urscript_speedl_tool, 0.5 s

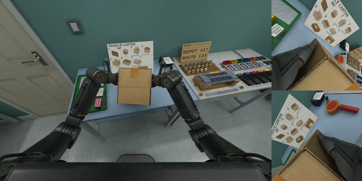R 44 423 418, -90 30 31, 43 73 54, 26, tips 47 87 62, 23 121 81, 4 131 84, -15 123 81, -33 104 70. L -51 423 424, 94 30 17, 34 -73 -59, 27, tips 46 -87 62, 22 -122 79, 4 -130 82, -15 -123 80, -33 -103 72. Base. Head 0 52. Camera 1528, 0 79 61, 100 0 0

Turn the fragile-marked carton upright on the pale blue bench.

speedl(in_tool([0.002, 0.109, 0.044, 0.02, -0.41, 0.79]), a=5) # right
rq_move(190) # right
set_thumb([0.000, 0.000, 0.000]) # right
set_index([0.000, -0.001, -0.001]) # right
set_middle([0.000, -0.004, 0.002]) # right
set_ring([0.001, -0.001, 0.001]) # right
set_little([0.000, 0.000, 0.000]) # right
speedl(in_tool([-0.007, -0.106, 0.038, 0.04, -0.22, -0.84]), a=5) # left
rq_move(179) # left
set_thumb([-0.003, 0.001, -0.001]) # left
set_index([0.002, 0.000, 0.001]) # left
set_middle([-0.003, 0.002, 0.003]) # left
set_ring([0.000, 0.000, -0.001]) # left
set_little([0.000, 0.000, 0.000]) # left
set_base([0.000, 0.000, 0.000])
set_head([0.00, 0.00])
